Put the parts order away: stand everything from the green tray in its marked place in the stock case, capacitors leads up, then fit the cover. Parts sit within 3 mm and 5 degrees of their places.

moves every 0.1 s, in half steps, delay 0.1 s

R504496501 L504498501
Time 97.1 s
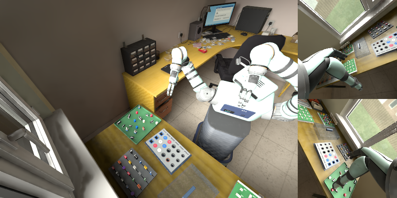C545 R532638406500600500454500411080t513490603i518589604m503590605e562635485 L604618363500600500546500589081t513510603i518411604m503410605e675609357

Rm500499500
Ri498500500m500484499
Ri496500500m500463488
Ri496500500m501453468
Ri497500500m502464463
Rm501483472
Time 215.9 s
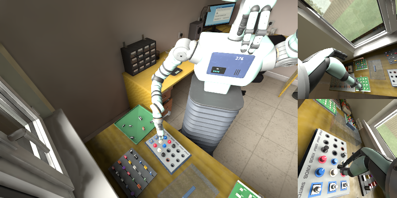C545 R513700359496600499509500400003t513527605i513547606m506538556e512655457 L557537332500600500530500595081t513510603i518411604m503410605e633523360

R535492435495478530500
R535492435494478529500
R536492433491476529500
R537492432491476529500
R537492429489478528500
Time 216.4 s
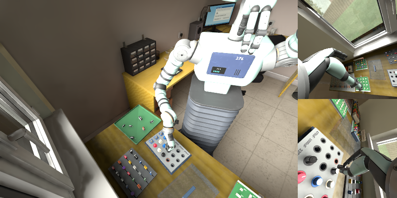C545 R521699340469594490531500405003t513527605i513547606m506538556e515660440 L557537332500600500530500595081t513510603i518411604m503410605e633523360

R536498431488478526500
R531522445488478526500
R523546461488480524500
R513550482490488515500
R504540498493494508500
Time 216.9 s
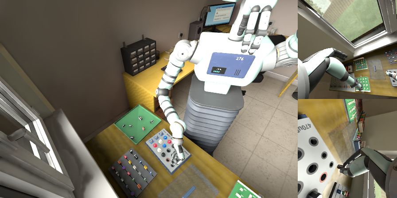C545 R528705324451582472549500413003t513527605i513547606m506538556e519661426 L557537332500600500530500595081t513510603i518411604m503410605e633523360

R502522504
R502506504
hold
hold
hold
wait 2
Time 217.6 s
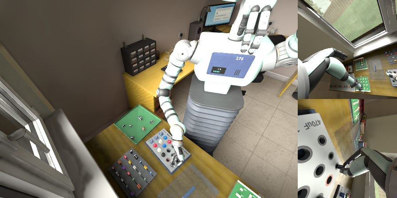C545 R528710324449581470550500414003t513527605i513547606m506538556e520661426 L557537332500600500530500595081t513510603i518411604m503410605e633523360

hold
Rt500507498
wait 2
R503498503501500498500
R503498503504500495500
R502500501
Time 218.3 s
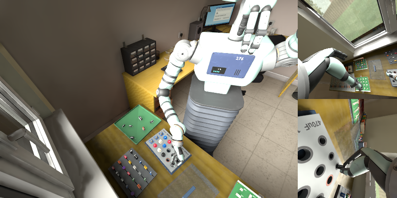C545 R528710324450581471550500414003t513527605i513548606m506538556e520661426 L557537332500600500530500595081t513510603i518411604m503410605e633523360

R502504501
R502508501
R502508501
R503508503
R503508503
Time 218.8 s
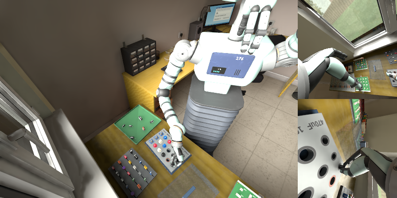C545 R528712324451583472550500414003t513527605i513548606m506538556e519661426 L557537332500600500530500595081t513510603i518411604m503410605e633523360

R502506501
hold
hold
hold
Rt500504499i500497499
R502498501t500501500i500499500
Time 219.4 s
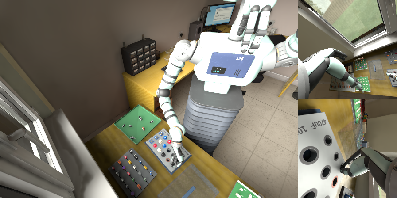C545 R528713324451583472550500414003t513527605i513547606m506538556e520661426 L557537332500600500530500595081t513510603i518411604m503410605e633523360

Rt500499500i500501500
Rt500498500i500502500
Rt500498500i500503500
R503492500t500498500
R503472500t500493500i499511500m500500502
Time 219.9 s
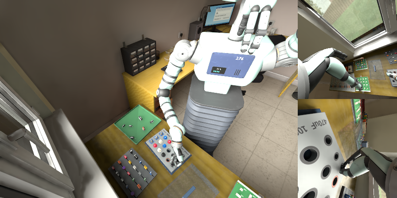C545 R528713325451583472550500414006t512525605i513549606m506538556e520661426 L557537332500600500530500595081t513510603i518411604m503410605e633523360

R499452504t500491500i499513500m500499503
R487438515499496502500t500494500i499510500m500499503
R470434529499492504500m500499503
R450456549499490504500m499500504
R433486566497488503500
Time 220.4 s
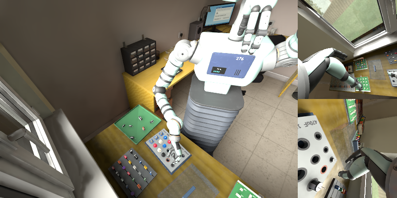C545 R524700329451582469554500416019t512517605i512562606m506536560e513659430 L557537332500600500530500595081t513510603i518411604m503410605e633523360

R425500572497488503500
R423502574497488503500
R425500572496488505500
R425502572496488505500
R425502572496488505500
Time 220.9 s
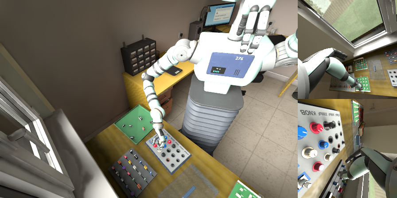C545 R502700349453579461563500423020t512517605i512562606m505536562e495644449 L557537332500600500530500595081t513510603i518411604m503410605e633523360

R425502572498486506500
R425504572499486504500
R425508572497488503500
R426510571495488503500
R428510572496486505500
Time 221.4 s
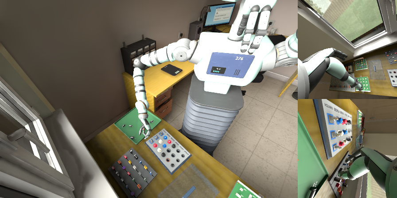C545 R481702368455576453573500431020t512517605i512562606m505536562e483622459 L557537332500600500530500595081t513510603i518411604m503410605e633523360

R426510574497486503500
R426512571496488502500
R426512571496490502500
R429512571497490503500
R431510568497490503500
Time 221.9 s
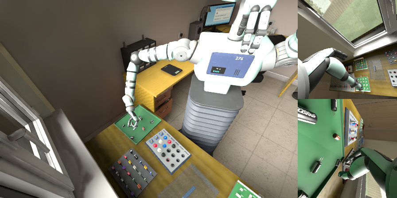C545 R459706388459573445580500441020t512517605i512562606m505536562e479612459 L557537332500600500530500595081t513510603i518411604m503410605e633523360

R438510560497492503500
R454510548499494502500
R470508532499496502500
R486506517
hold
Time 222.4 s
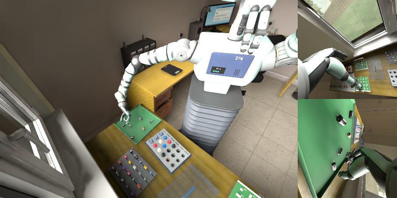C545 R446710401462571441584500446020t512517605i512562606m505536562e480618457 L557536332500600500530500595081t513510603i518411604m503410605e633523360

hold
hold
R503506500500506500500t500505500i500495500
R506518500500510500500t500507500i500493500
R506522500499510502500t500507499i500492499
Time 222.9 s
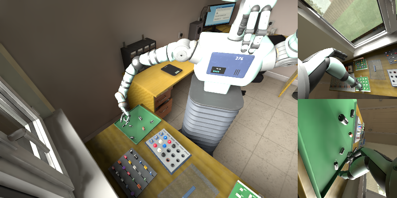C545 R446712401460571442583500444017t512519605i512560606m505536562e480619457 L557536332500600500530500595081t513510603i518411604m503410605e633523360

R504522498499508502500t500506499i500492499
R503518500t501505500i501493500
R503512500t500503500
R503504500t500503500i501495500
Rt500505500i501494500
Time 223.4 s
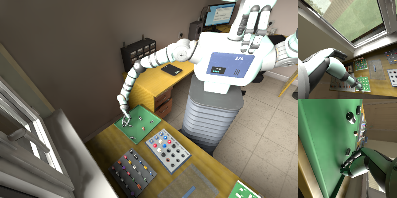C545 R446717401458571443580500440004t513527605i513550606m505537562e483625456 L557536332500600500530500595081t513510603i518411604m503410605e633523360

Rt500501500i500496500
Rt501504499i501495498m500500499
Rt501505498i501494497m500500497
Rt501509498i501493498
Rm500500497
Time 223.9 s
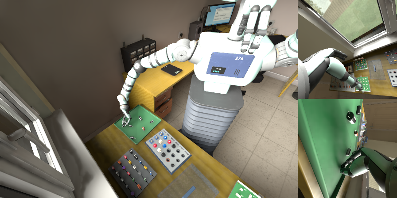C545 R446717401458571443580500440002t512527605i514548605m505537561e483625455 L557536332500600500530500595081t513510603i518411604m503410605e633523360

Rt501508498m500500497
Ri501492497
hold
R503494500m500500498
R507474498504502498500
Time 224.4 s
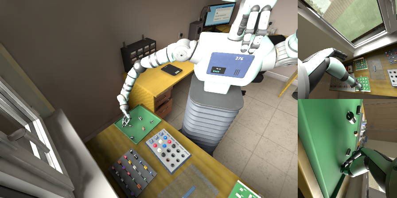C545 R446717401458571443580500440002t512528605i513547606m505537557e483625455 L557536332500600500530500595081t513510603i518411604m503410605e633523360

R515454489507502495500
R543454465513504488500
R571462445521506481500
R582468436527508478500
R583474431528508477500
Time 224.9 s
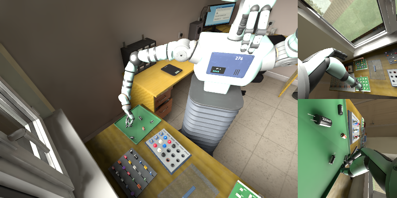C545 R457709392463582455577500437002t513527605i513547606m505537556e478612457 L557536332500600500530500595081t513510603i518411604m503410605e633523360

R578476433528508474500
R576478436528508474500
R573478439528508474500
R572478441526508472500
R569480441526510472500
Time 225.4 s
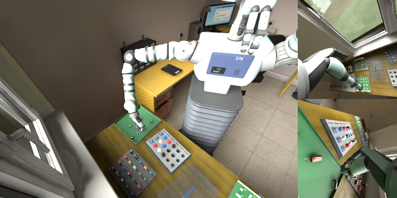C545 R478704375482597482572500430002t513527605i513547606m505537556e472601440 L557537332500600500530500595081t513510603i518411604m503410605e633523360

R568482442526510472500
R568482442525508471500
R568486442523508473500
R568490442523510473500e523498406
R571490442525510471500e530502407
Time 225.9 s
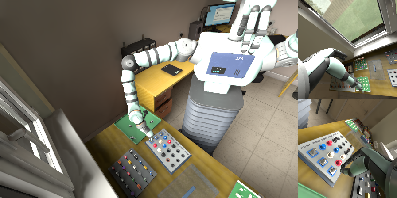C545 R498701360508600506565499424002t513527605i513547606m505537556e474596415 L557537332500600500530500595081t513510603i518411604m503410605e633522360

R571490442522508471500e532514419
R572492441522508471500i501494498e536524431
R573494439522510471500e539530436
R573492439520510470500e545536436
R577494437519510469500e551540441
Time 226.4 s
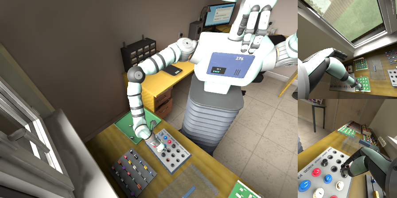C545 R518699343536590525558500419002t513528605i513547606m505537556e483600393 L557537332500600500530500595081t513510603i518411604m503410605e633522360

R577498437518510470500
R564524450518510473500
R544548467514508478500
R523552485507506485500
R508544499504504493500
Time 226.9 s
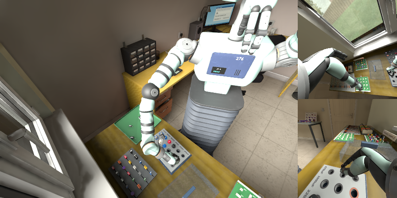C545 R535705330559572535552500414002t513528605i513547606m505537556e500617380 L557537332500600500530500595081t513510603i518411604m503410605e633522360

R502524504
hold
hold
hold
hold
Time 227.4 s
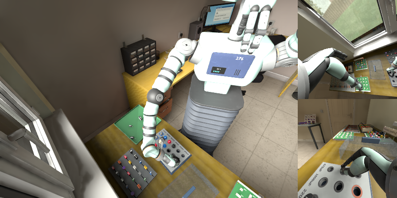C545 R535710330561571535550499414002t513528605i513547606m505537556e506626380 L557536332500600500530500595081t513510603i518411604m503410605e633522360

R502498501497500500500
R502502501
R503504503
R503506503
R503508503
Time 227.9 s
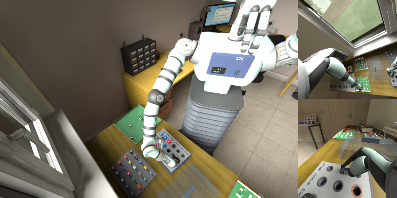C545 R535711330561571534550498414002t513528605i513547606m505537556e507627380 L557537332500600500530500595081t513510603i518411604m503410605e633522360

R503508503
R502508501
R502506501
hold
hold
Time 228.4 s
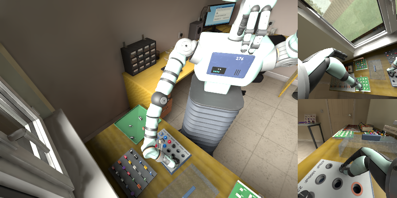C545 R535714330561571535550498414002t514528605i513547606m505537556e511632381 L557536332500600500530500595081t513510603i518411604m503410605e633522360

R503498503
hold
hold
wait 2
Rt498508498
hold
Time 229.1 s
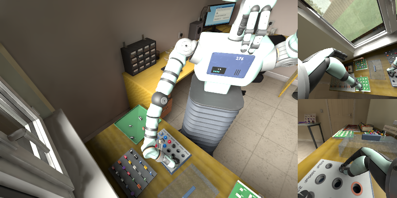C545 R535714330561571534550498414002t514528605i513547606m505537556e512632381 L557537332500600500530500595081t513510603i518411604m503410605e633522360

hold
hold
hold
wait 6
Rt498504499i500496499
R502498501t500499500i500499500
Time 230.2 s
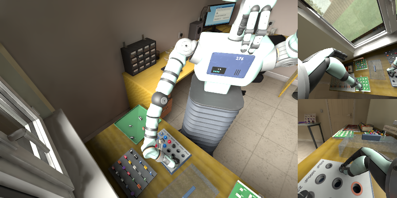C545 R535714330561571535550498414002t514528605i513548606m505537556e512632381 L557537332500600500530500595081t513510603i518411604m503410605e633522360

Ri500501500
Rt500498500i500502500
R503496503t500498500i500503500
R503492503t499497500i499504500
R503474503t499492499i499511499m500500502
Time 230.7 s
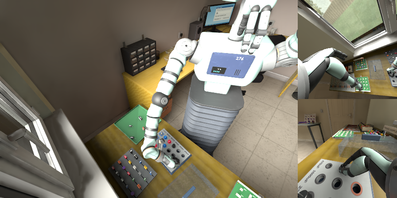C545 R535714330561571535550498414005t515526605i514549606m505537556e512633381 L557537332500600500530500595081t513510603i518411604m503410605e633522360

R499454507t498488499i499514499
R481446528501500498500t499492500
R463452553503498497500i500506500m500500502
R450468571504496495500m500500504
R441486581504498495500m500500504
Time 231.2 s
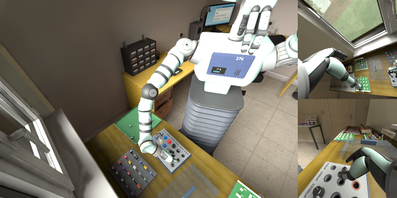C545 R530704335562570535551499414022t513515605i512563605m505537558e497618383 L557537332500600500530500595081t513510603i518411604m503410605e633522360

R436494584504498495500
R436496584504496495500
R438496584504496495500m500500501
R438498584504496495500e480502536
R438502584505496494500e487510534
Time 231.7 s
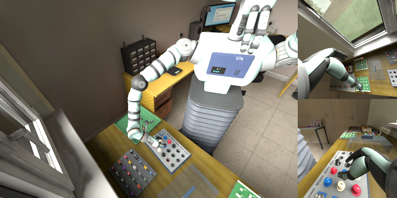C545 R513702358564567538552499415023t513515605i513564605m505537562e485614396 L557537332500600500530500595081t513510603i518411604m503410605e633522360

R440506583505498494500e491520535
R438510581504498495500
R438510581504496495500
R440510583
R445512582503498497500
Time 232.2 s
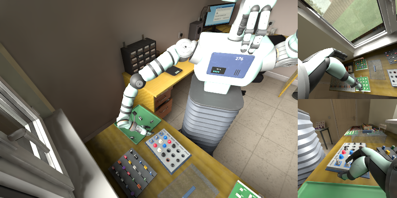C545 R496705378566562542554499416023t513515605i513564605m505537562e483620406 L557536332500600500530500595081t513510603i518411604m503410605e633522360

R469520576504498495500
R498528567
R519530548503498500500
R528524526
R521510513
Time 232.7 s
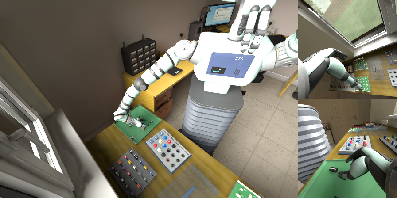C545 R488712400567559545555500417023t513515605i513564605m505537562e486632415 L557536332500600500530500595081t513510603i518411604m503410605e633523360

R509500505
hold
hold
R512502505500498500500t500504499i500498500
R519508508t500506499i500496500
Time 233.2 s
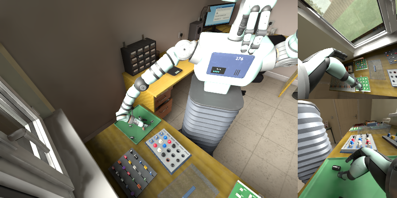C545 R490714401567559545556500417023t513515605i513564605m505537562e486632416 L557537332500600500530500595081t513510603i518411604m503410605e633523360

R522510511500498500500
R522510511t500504500i500496500
R516508509i500496500
R513504506t500503500i500496500
Rt500503500i500496500
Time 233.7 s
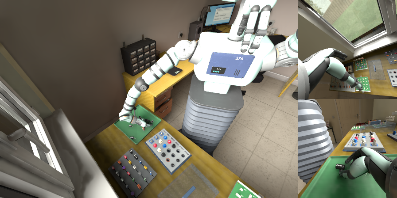C545 R495717404567559546557500418014t513521604i513559605m505537562e487633416 L557536332500600500530500595081t513510603i518411604m503410605e633523360

R503498503t500503500i500496500
Rt499503500i500496500
Rt499503500i500496500
Rt499503500i500496500
Rt499504500i500496500
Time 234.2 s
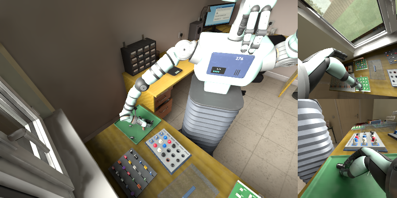C545 R495718404567559546557500418008t514525604i513554605m505537562e487633416 L557537332500600500530500595081t513510603i518411604m503410605e633523360

Rt499504500i500495500
Rt499502499i500498499
Rt500505498i501495498m500500498
Rm500500497
R503494500499498502500
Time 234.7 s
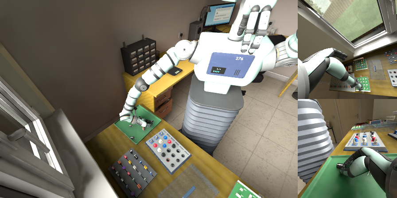C545 R495718404566559546557500418005t514526604i513551605m505537562e487633416 L557537332500600500530500595081t513510603i518411604m503410605e633523360

R509478492495500506500t499504499i500496499m500500497
R520462480492504512500
R533458465486506520500m500500498e453404497
R544458451482506527500e462404499
R547460448481508528500
